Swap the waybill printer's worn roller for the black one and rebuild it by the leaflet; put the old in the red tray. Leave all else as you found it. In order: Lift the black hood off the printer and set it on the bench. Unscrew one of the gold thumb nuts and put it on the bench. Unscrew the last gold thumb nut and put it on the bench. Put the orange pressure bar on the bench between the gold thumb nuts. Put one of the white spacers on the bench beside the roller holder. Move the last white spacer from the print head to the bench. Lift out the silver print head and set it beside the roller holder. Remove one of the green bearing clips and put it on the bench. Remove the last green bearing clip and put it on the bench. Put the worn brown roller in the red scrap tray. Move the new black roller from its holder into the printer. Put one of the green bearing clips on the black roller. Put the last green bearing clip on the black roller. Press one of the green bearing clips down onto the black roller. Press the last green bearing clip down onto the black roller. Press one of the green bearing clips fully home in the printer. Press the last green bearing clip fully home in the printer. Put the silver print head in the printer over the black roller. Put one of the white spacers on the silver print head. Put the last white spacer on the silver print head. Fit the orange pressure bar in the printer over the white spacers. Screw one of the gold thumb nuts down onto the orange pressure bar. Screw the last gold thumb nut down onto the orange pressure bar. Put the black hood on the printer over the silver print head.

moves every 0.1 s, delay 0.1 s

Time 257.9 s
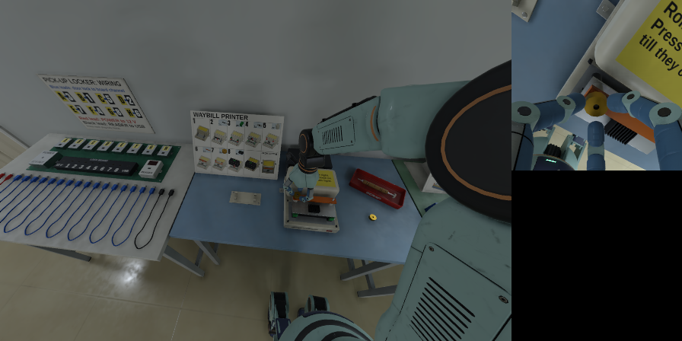C551 R540640332500600500598500519027t500479646i518510646m480511647e549519268

R500500500500441500500
R500500500500440500500m501500499
R500500500499441500500
R500500500499440500500
R500500500500441500500
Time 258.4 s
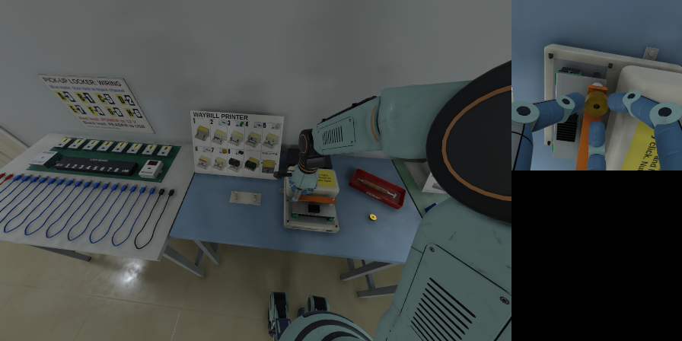C551 R540640333500600500526500597027t500478646i518511646m481511646e549519268

R500500500500441500500
R500500500500441500500
R500500500500440500500
R500500500500440500500
R500500500499441500500
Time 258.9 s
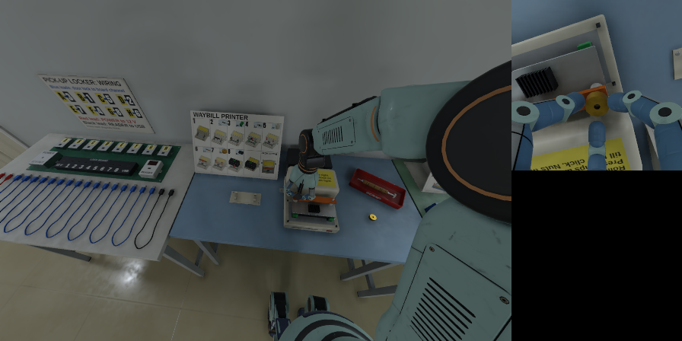C551 R540640332500600500424500566027t500478646i518511646m481511646e549519268

R500500500499441500500
R500500500500441500500
R500500500500441500500
R500500500500441500500
R500502500500441500500
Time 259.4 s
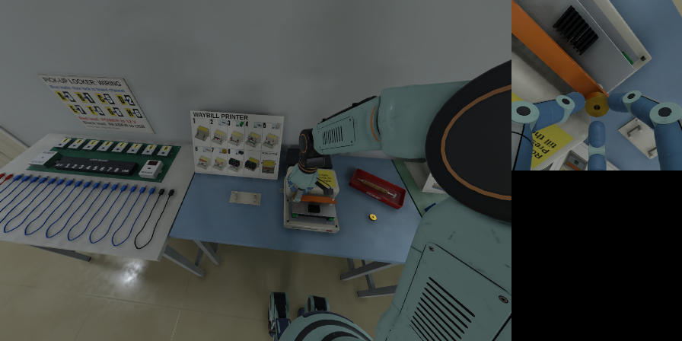C551 R540640333500600500408500461027t500478646i518511646m481511646e549519268

R500505500500441500500
R500507500500441500500
R500506500500445500500
R500504500500465500500
R500501500
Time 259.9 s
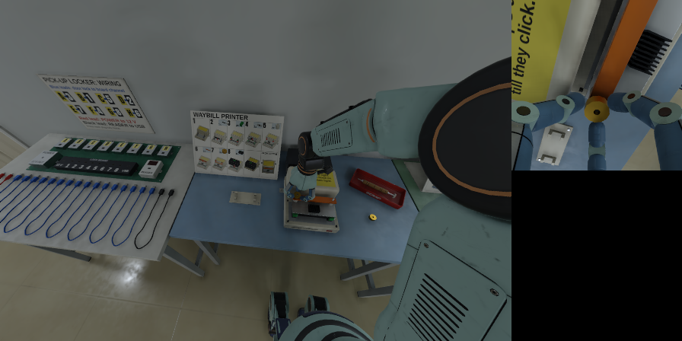C551 R540643333500600500488500401027t500478646i518511646m481511646e549520270

hold
R500500500500500500500
hold
R500500500t500504500i496498500m503498500
R500500500500502500500
R500500500500507500500t500504500i496498500
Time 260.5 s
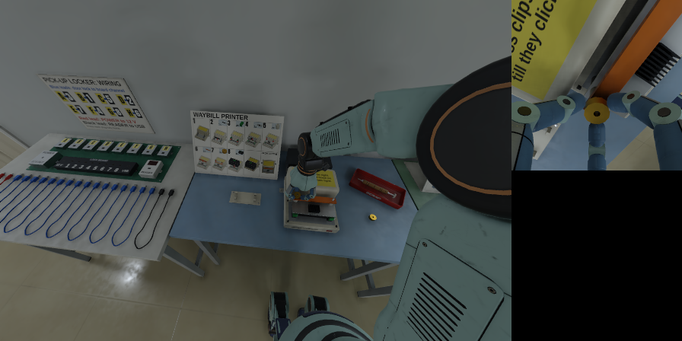C551 R540643333500600500491500400023t500480646i516510647m483510646e549520270

R500500500500527500500t500501500i499499500m500499500
R500500500500548500500t500505498i493496496m507496497
R500500500500557500500t500510495i485493492m513492493
R500500500500559500500t500513493i481491489m517490490
R500500500500559500500t500512494i482492490
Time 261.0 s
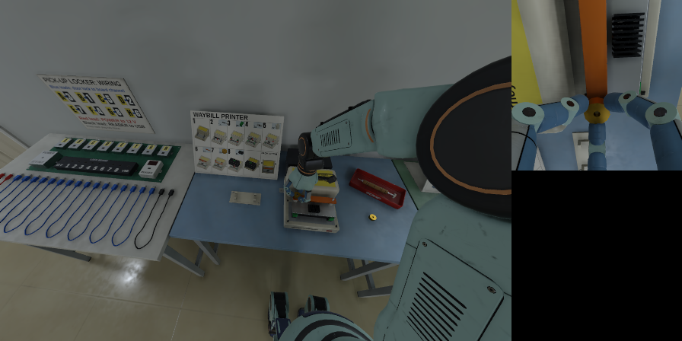C551 R540643332500600500421500439019t500483645i516507646m484510646e549520270

R500499500500559500500t500511495m516490491
R500499500500560500500
R500499501500560500500
R500499501500559499500i482493490
R500499501500558499500
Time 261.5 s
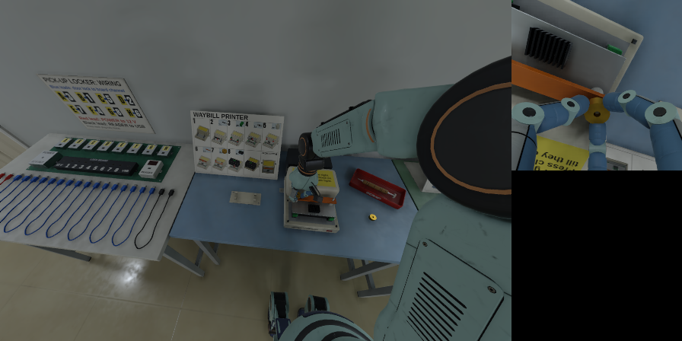C551 R540643332500600500411500545019t500483645i516506646m485510646e549520270

R500499501501559500500
R500499501501560500500i481494490m515489491
R501499501500559500500
R501499501500559500500
R501499501500558500500
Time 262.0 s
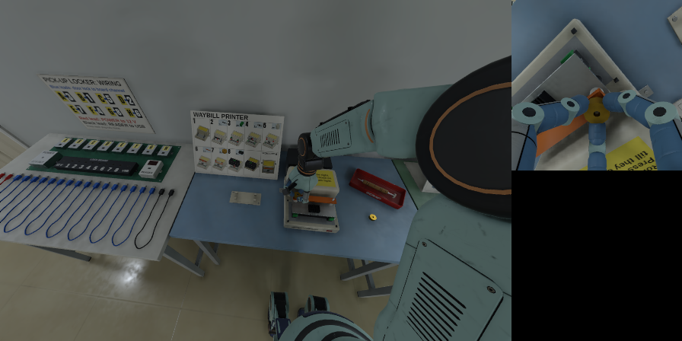C551 R540643332500600500500500600019t500483646i516506646m485509646e549520270

R501499500500559500500
R501499500501559500500i481495490m515490491
R501499500501560500500
R501499500500560500500
R501499500500559500500
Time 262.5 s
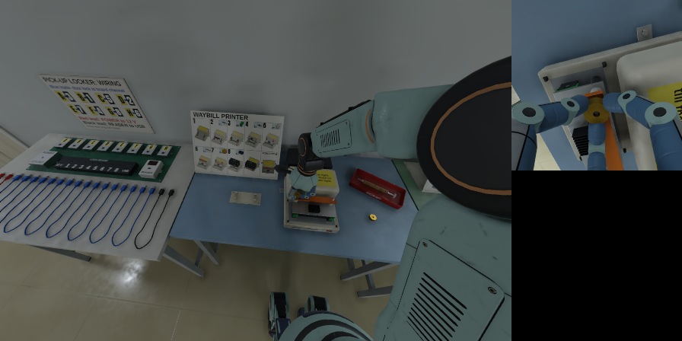C551 R540643333500600500590500544019t500483646i516507646m484509646e549520270

R501499500500559500500
R501499499500559500500
R501499499500560499500
R501499499500559499500
R500498499500559500500i482495491
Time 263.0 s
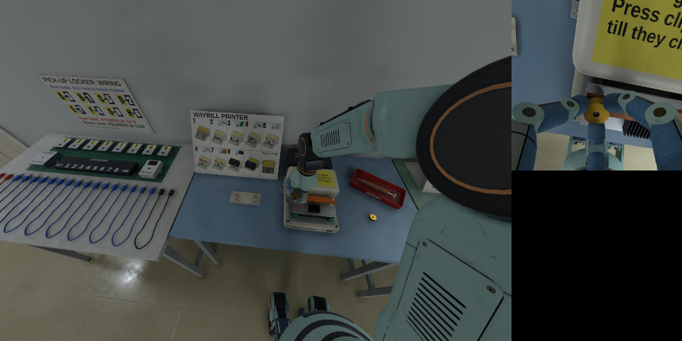C551 R540643333500600500579500439019t500483646i515507646m484509646e549520270

R500498499500556500500
R500499500500534500500
R500499500500512500500
Rt500509496i484497493m513491493
Rt500507497i487498495m511493495
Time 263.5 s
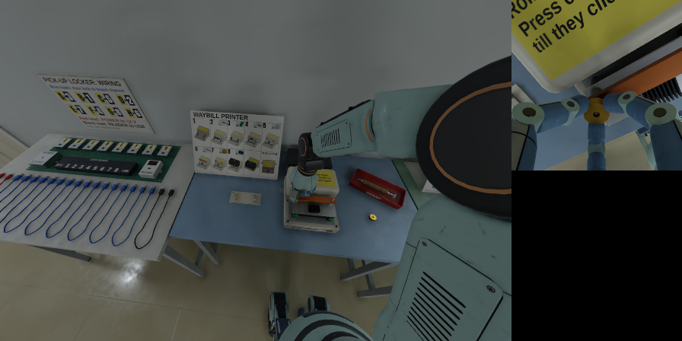C551 R540643333500600500537500407019t500483646i515507646m484509646e549520270

Rt500505498i490498496m508495496
R500498499500498500500t500502499i497499498m503498498
R500497499500493500500t500499500i501500500m500501500
R500495499500473500500t500498500i502501500m498501500
R499494500500452500500
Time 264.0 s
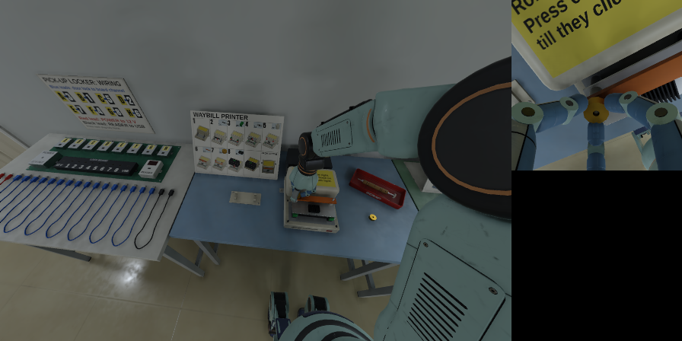C551 R540642333500600500553500415023t500480646i516508646m482510646e549520269

R500494500500442500500
R500495500500441500500t500499500i502501500
R500497500500441500500t500498500i502502500m500501500
R500499500500441500500
R500500500500440500500
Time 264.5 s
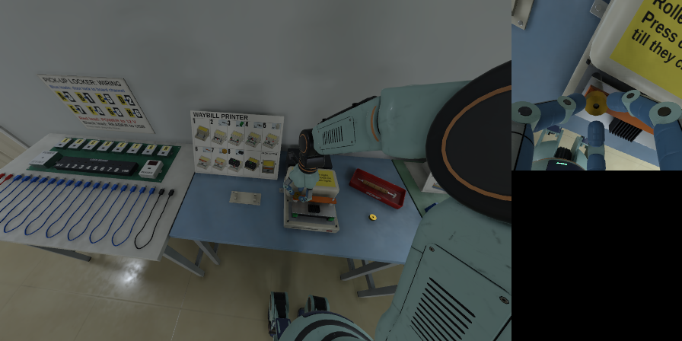C551 R540640333500600500600500510027t500479646i519510646m481511646e549519268

R500500500500441500500
R500500500500441500500m499500500
R500500500499441500500
R500500500499441500500
R500500500500441500500
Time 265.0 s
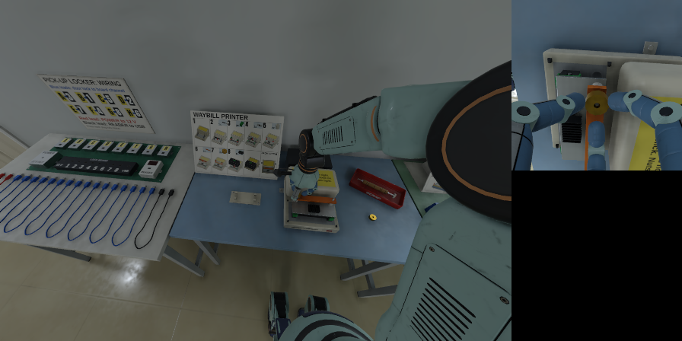C551 R540640332500600500535500593028t500478646i519511646m481511646e549519268

R500500500500441500500
R500500500500440500500
R500500501500441500500
R500500500500440500500
R500500500499441500500
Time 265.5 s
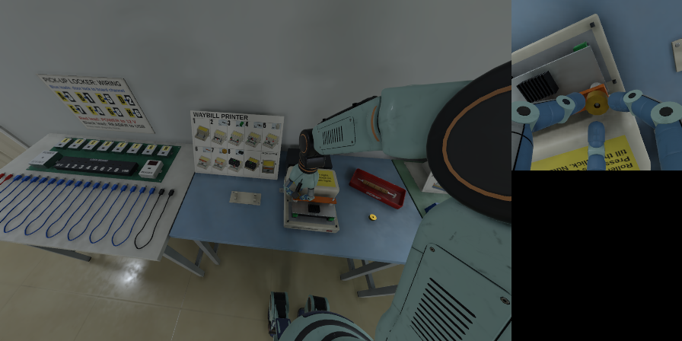C551 R540640333500600500431500573028t500478646i519511646m480511646e549519268

R500500500499441500500
R500500500500441500500
R500500500500442500500
R500500500500441500500
R500501500500440500500
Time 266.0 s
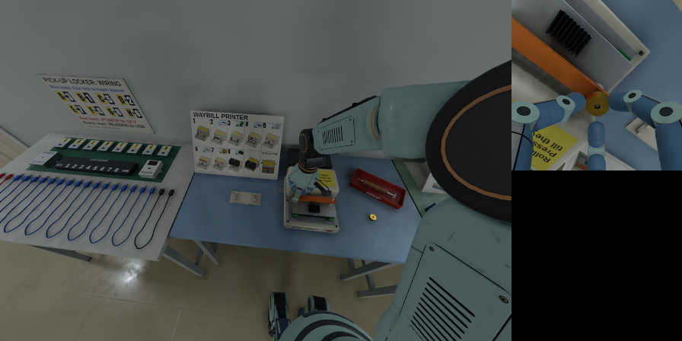C551 R540640333500600500404500471028t500478646i519511646m480511646e549519268

R500503500500441500500
R500505500500441500500
R500506500500440500500
R500506500500445500500
R500504500500465500500
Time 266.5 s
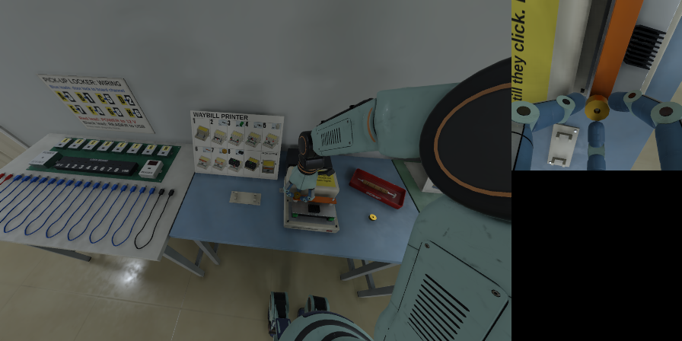C551 R540643333500600500482500402028t500478646i519511646m480511646e549520270

R500501500500488500500
hold
hold
R500500500500502500500t500504500i496498500m504498500
R500500500500507500500
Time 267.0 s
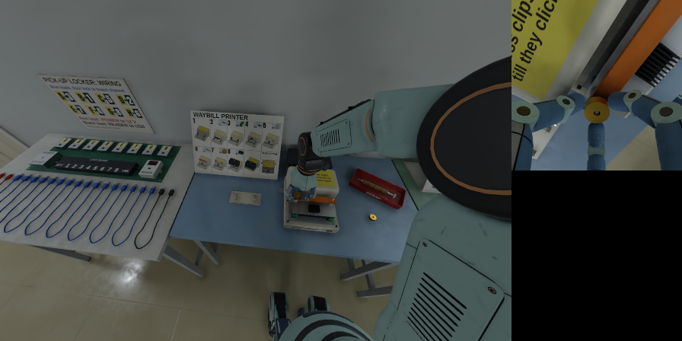C551 R540643333500600500492500400027t500479646i519510646m481511646e549520270

R500500500500526500500m504498500
R500500500500545500500t500499500i496498500m500501500
R500500500500554500500t500504498i494497497m506496497
R500500500500555500500t500509496i487494493m513492493
R500500500500556500500t500514494i482491489m518489489
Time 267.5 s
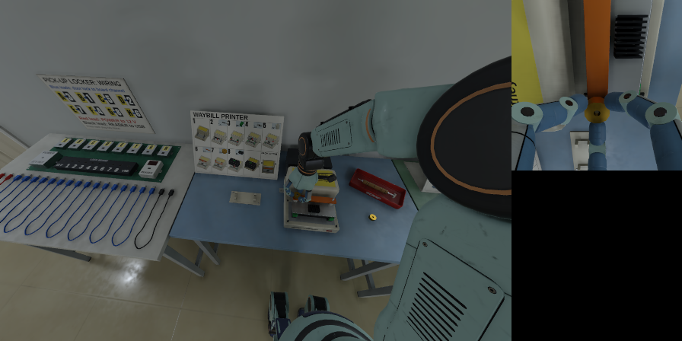C551 R540643333500600500424500434020t500482645i516507646m484510646e549520270

R500500500500556500500i482492490m517489490
R500500500500556500500t500511495
R500499501500556500500
R500499501500556500500i482494491
R500499501500556500500
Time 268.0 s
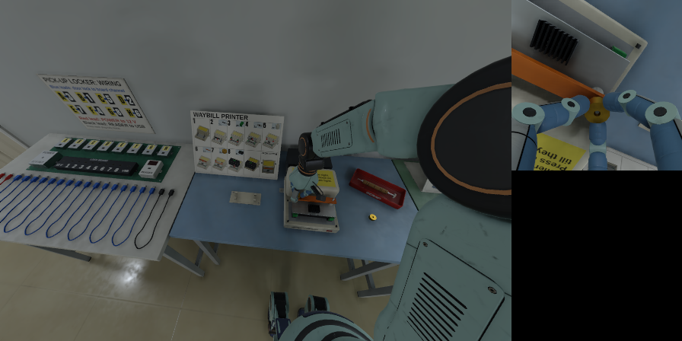C551 R540643332500600500406500533019t500483645i516506646m485510646e549520270

R500499501500556500500
R500499501500556499500
R500499501500556499500
R501499501501554500500
R501499501501546500500
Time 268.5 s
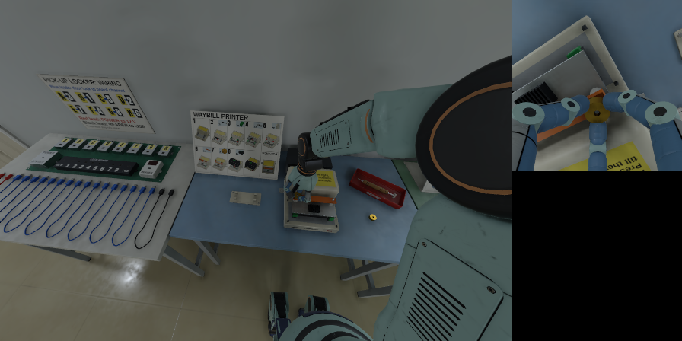C551 R540643332500600500481500598019t500483645i516506646m485510646e549520270

R501499501500536500500
R501499501500532500500
R501499501500532500500
R501499500500532500500t500512494i481496490m515489491
R501499500501532500500
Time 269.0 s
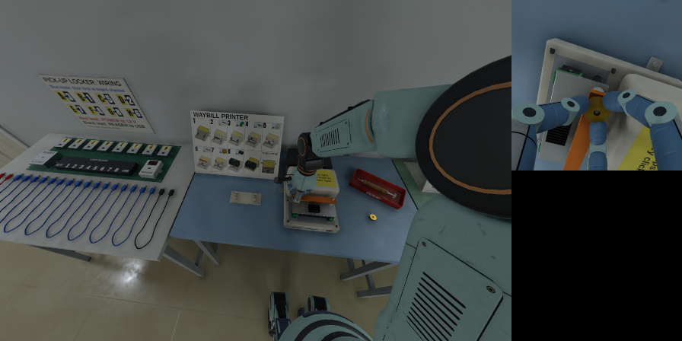C551 R540643332500600499543500590019t500483646i517506646m485510646e549520270

R501499500501532500500
R501499500500532500500
R501499500500531500500
R501499500500530500500i480497491m514487491
R501499500500523500500
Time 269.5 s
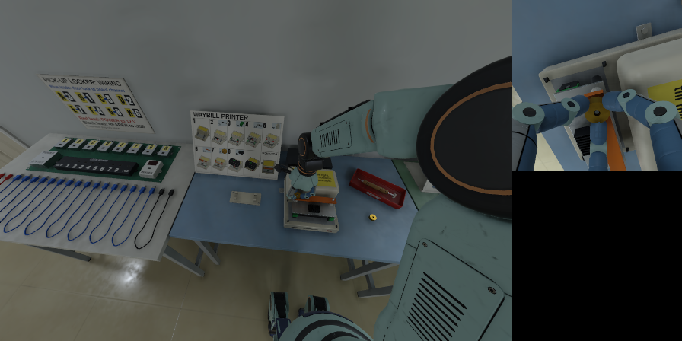C551 R540643332500600500586500551019t500483645i517505646m486511646e549520270

R501499500500515500500
R500500500500499500500
Ri479499491
hold
hold
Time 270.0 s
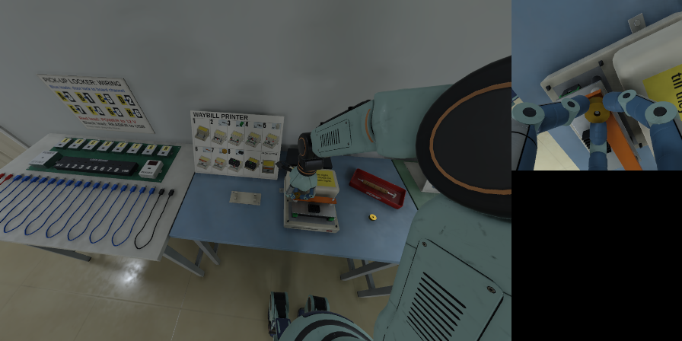C551 R540643332500600500589500546019t500484645i516506646m485511646e549520270

hold
R501500500500511500500
R501500500500521500500
R500500500500516500500
hold
Ri479499491m513485491
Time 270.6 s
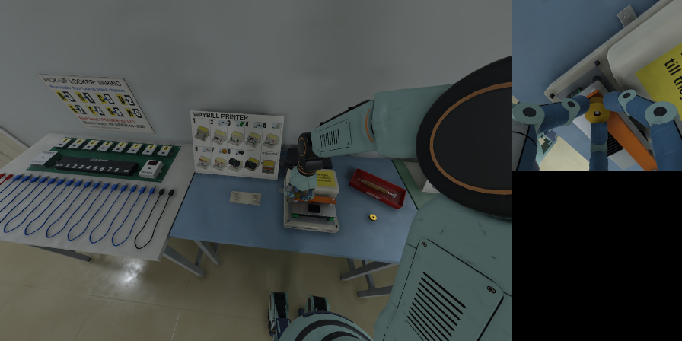C551 R540643333500600500596500527019t500484645i517506646m486511646e549520270

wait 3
R501500500
R501501500
Rt501511494i479500490m513484490
hold
hold
Rt500506497i490498496m507492496
Rt500501500i500500501m500501500
R501500500t500498500i502501500m498501500
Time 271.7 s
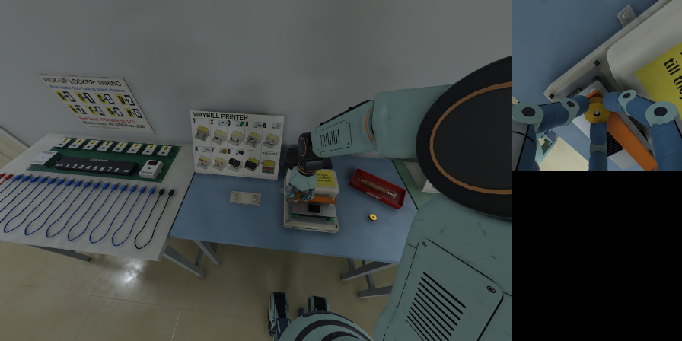C551 R540643333500600500596500528020t500483645i517506646m485511646e549520270

Rt500496500i503503500m496502500
Rt500496500i503504500m496502500
R500500500
Rt500499500i503505501
Ri503505501
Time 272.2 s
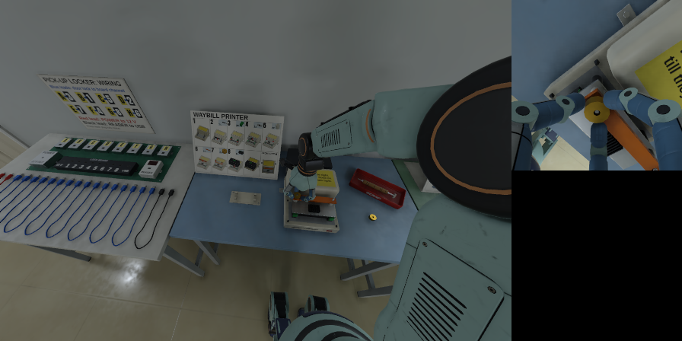C551 R540643332500600500596500527028t500478646i519507645m481514646e549520270

Ri503505501
R501499501i504505501
R501496501i504505502
R500491500i504505502
R505487499500497500500i503503501
R515486498500492500500t500499500i501500500m499499500
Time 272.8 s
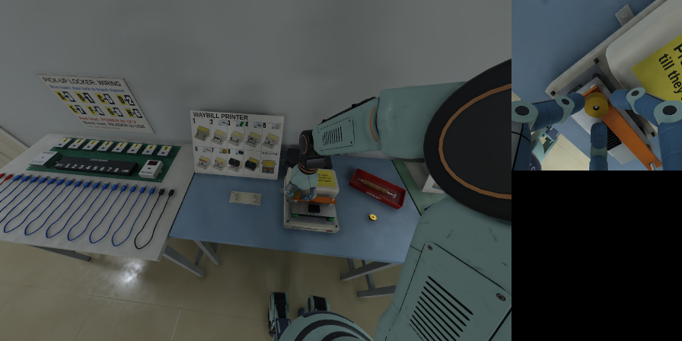C551 R541639332500600500596500529032t500478645i523512647m481514646e550519267

R530489496500486500500t500498501i499499500
R543495494500480500500t500498501i498500500m498499500
R551499493500476500500t500498501
R554502493499475499500
R554504493500474499500
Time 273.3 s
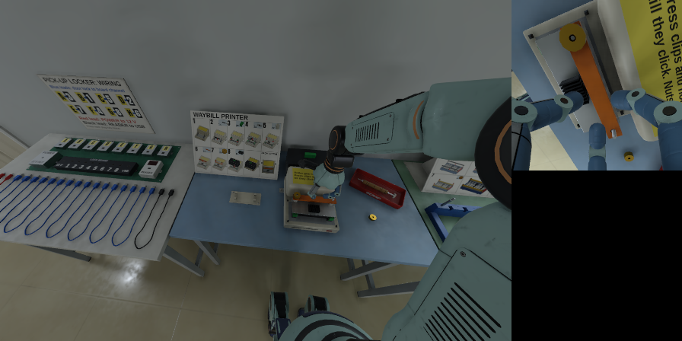C551 R564637329499600500579501562033t500476646i522512647m479513646e556517264

R554506493500474499500
R554508493500474499500
R554509494500474499500
R553511494500475499500
R552514493500475499500
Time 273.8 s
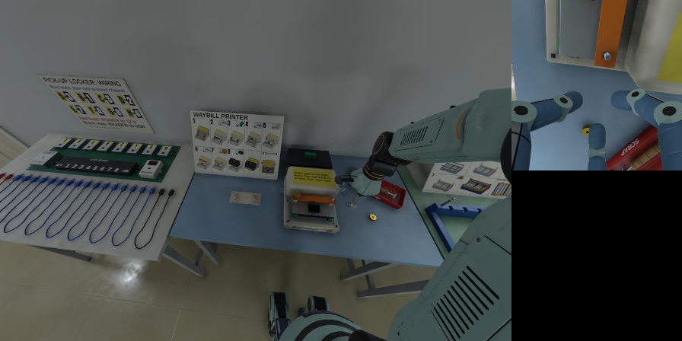C551 R593641325499600500541500591033t500476647i522512647m479513646e566520267

R552516493500475499500
R551519494500476499500
R548524495500478499500
R542530495500480499500
R530532496500485499500
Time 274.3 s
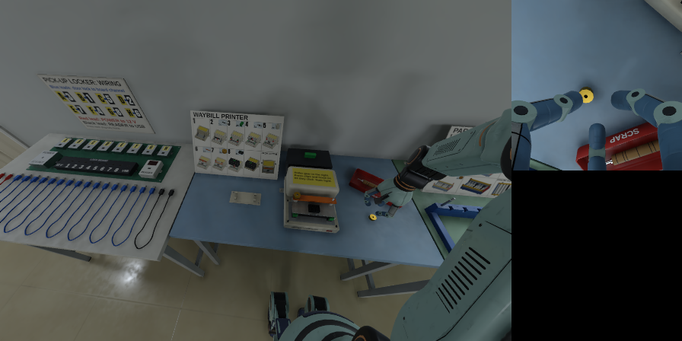C551 R619653321499600500500500600033t500476647i522512647m479513646e581528274

R515527498500492499500
R505518500500497499500
hold
hold
R500500500
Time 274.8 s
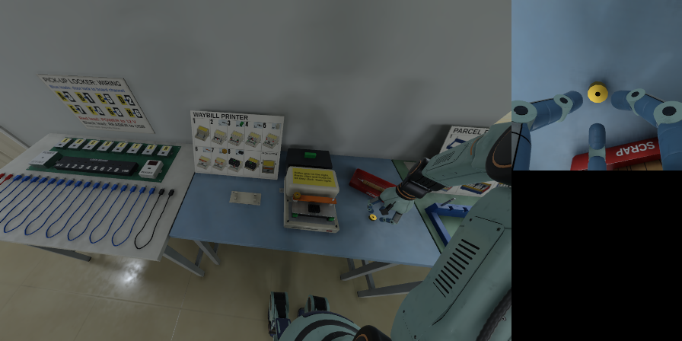C551 R623661321500600500492500600033t500476647i522512647m479513646e585533278

hold
R500505500
R500514501
R500521502
R500524502
R500519500
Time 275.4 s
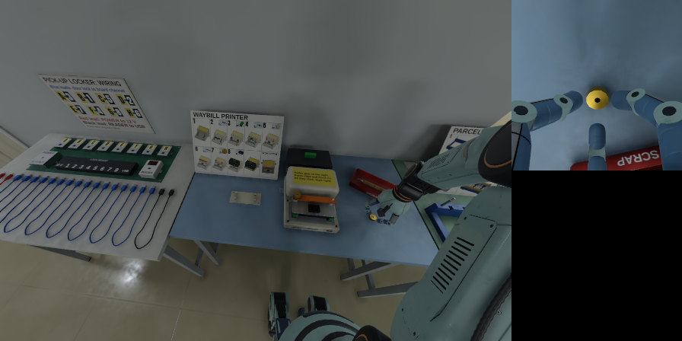C551 R623668321500600500492500600033t500476647i522512647m479513646e588537281

R500509499
hold
hold
hold
Rt500505500i495497500m503497500
hold
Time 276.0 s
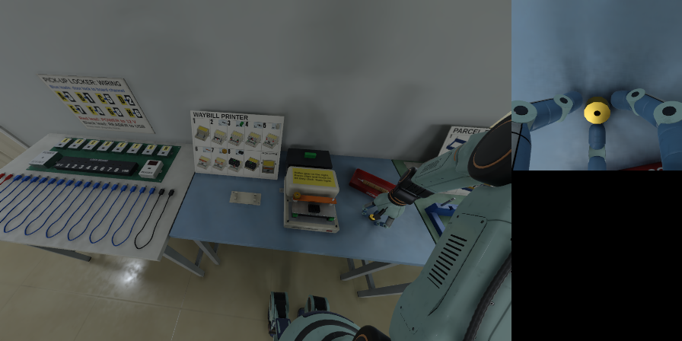C551 R623671321500600500492500600033t500476647i521512647m479513646e588538282

Rt500505500i495497500m504498500
Rt500505500i495497500m504498500
Rt500505500i499499499m504498500
Rt500500499m504498500
Rt500503499i495497498m502499499
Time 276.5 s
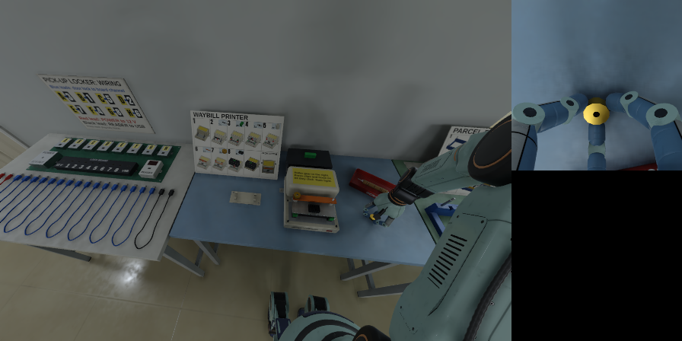C551 R623671321500600500492500600022t500482647i517510647m483510647e588538282

Rt500506497i490494496m506496497
Rt500508497i489494496m507496496
Ri491495496
R500495500m507496496
R500486500
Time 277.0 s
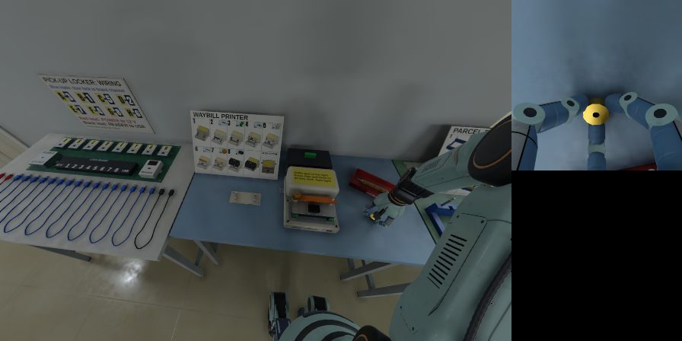C551 R623671321500600500492500600020t500482647i515509647m484509646e588538282

R495476501500492500500
R487468502500478500500
R478467503500465500500
R471471504499457500500
R468475505499452500500t500508497i491493495m509495496
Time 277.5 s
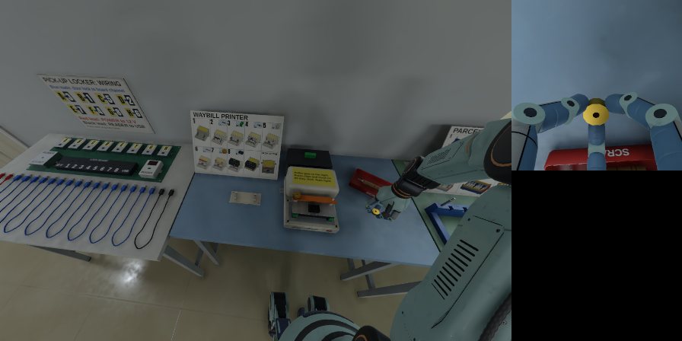C551 R616657322500600500455500589020t500482647i515509647m484509646e579528275

R467478505500450500500t500509496i490493494m510494495
R467479504500450501500i489492494m511494495
R468481504499450501500
R469483505499450501500
R468484505500450501500i489493495
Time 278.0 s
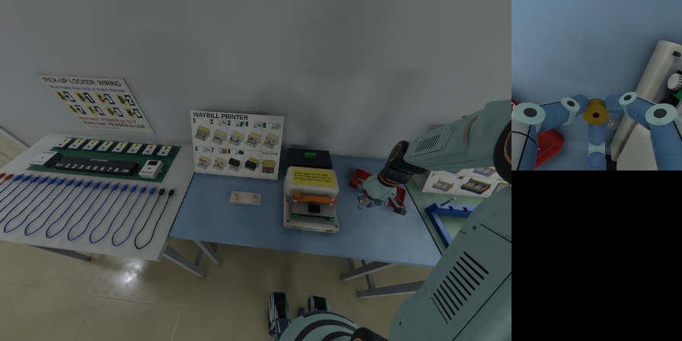C551 R599645325500600500401501517020t500482647i515509646m484509646e568521269

R468485504500451501500
R468486504500450500500
R469488505500450500500
R469490505500452501500
R474497504500460501500
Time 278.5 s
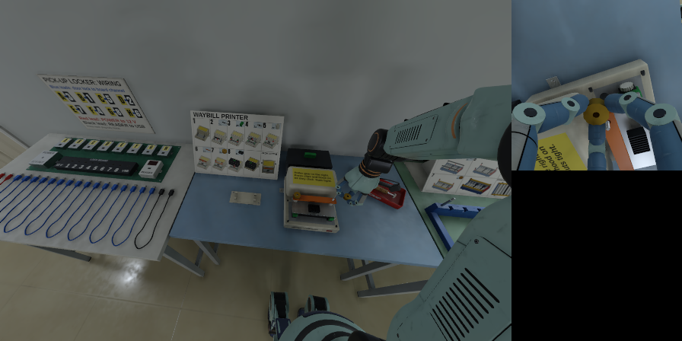C551 R582638328501600500428500430020t500482647i515509647m484509646e561518264

R483504502500472501500
R491507501500484500500
R496504501500494500500
Rt500508496i491494495m508495496
Rt500507497i492495496m506496497
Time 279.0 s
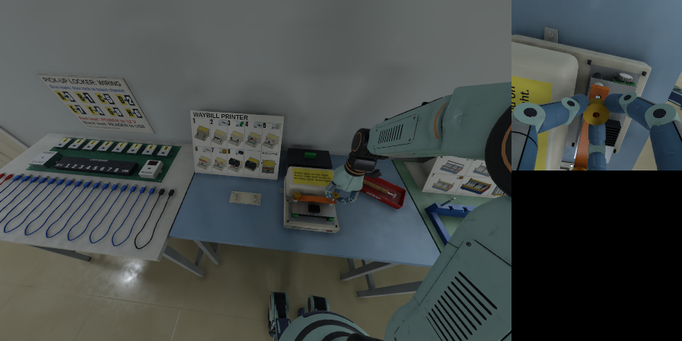C551 R575639329501600500458500409020t500482647i515509647m484509646e560518265

hold
R500501499
R500503499m507495497
R501505499
R501506499
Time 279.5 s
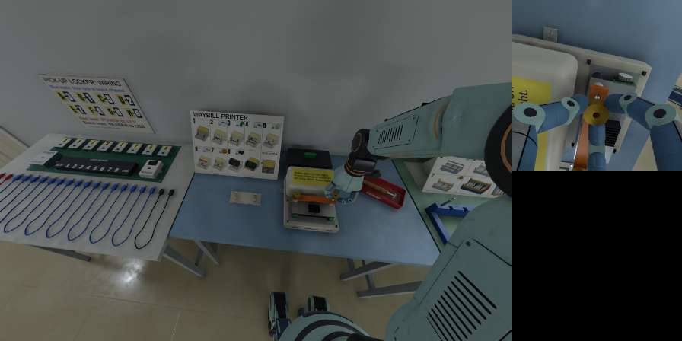C551 R575640329500600500458500409020t500482646i515509647m483509646e560518266

R500506499
R500505500
R500505500
hold
R500501500
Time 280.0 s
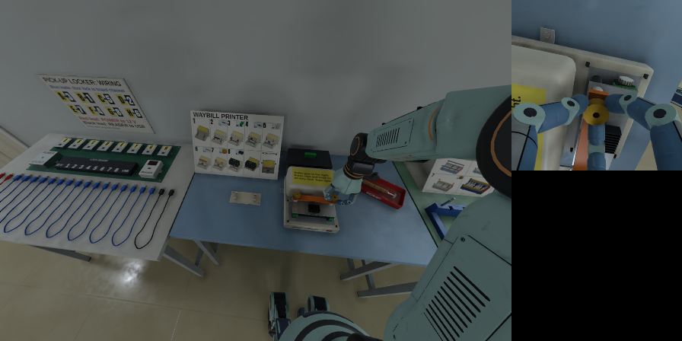C551 R575643328500600500458500409020t500482646i515509647m483509646e560519267

hold
hold
R500500500500523500500t500509496i490492495m511494495
R500500500500546500500i489492494m512494494
R500500500500554500500t500510496i488492494m512493494
R500500500500555500500t500511495i486491493m513492493
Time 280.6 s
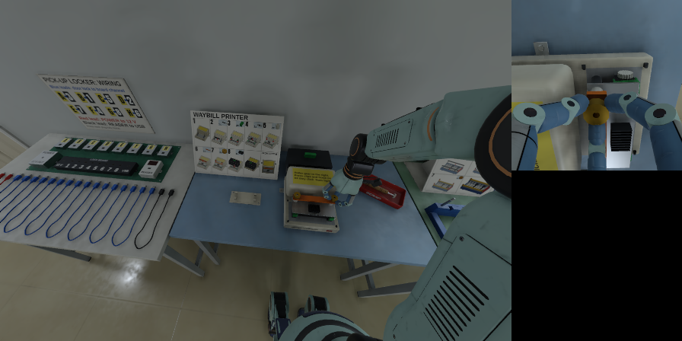C551 R575643328500600500423500436020t500483646i515508647m484510646e560519267

R501500500500556500500t500513494i484491491m514490492
R501500500500556500500i483490491m515490491
R500500500500556500500m515489491
R500500500500555500500
R501500500500556500500
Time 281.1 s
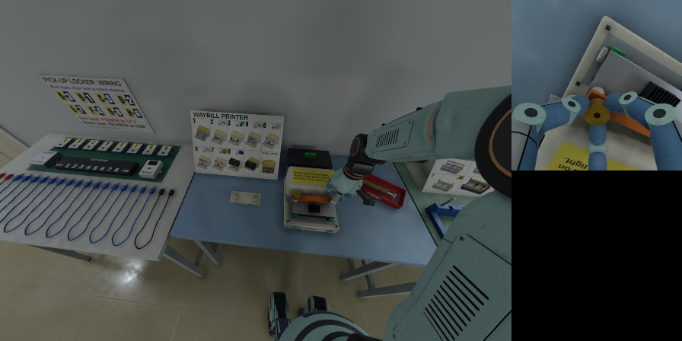C551 R575643328500600500406500534019t500483646i515509647m484510646e560519267

R501500501500556500500
R501500501500555500500
R501500500500556499500
R501500500500556499500
R501500500500556500500
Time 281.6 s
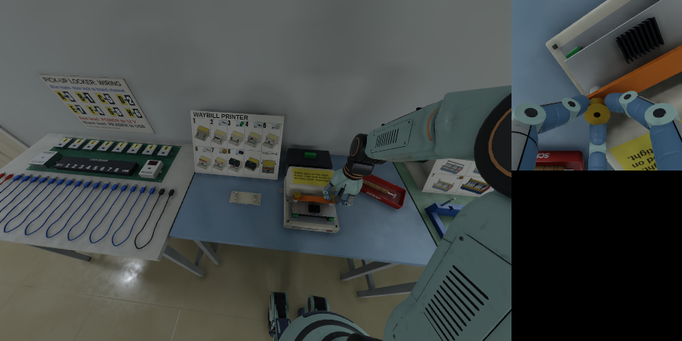C551 R575643328500600500483500599019t500483646i516508647m485510646e560519268

R502500500500556500500i482491490m513489492
R502500500500555500500
R501500500500555500500
R501500499500556500500
R501500499500556499500
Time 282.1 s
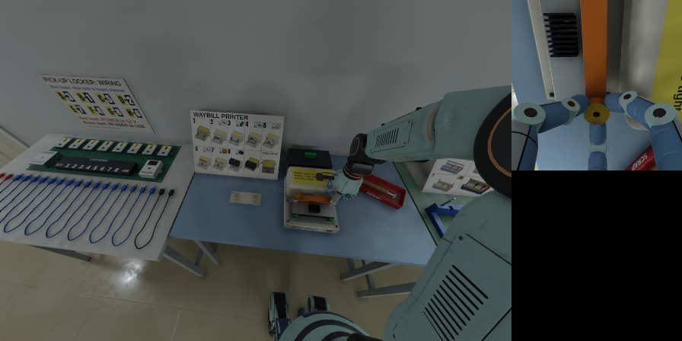C551 R575643328500600500576500565019t500483646i516508647m485510646e560519268

R501500499500556499500
R501500499500555500500
R501500499500555500500
R501500499500556500500
R501500499500556500500
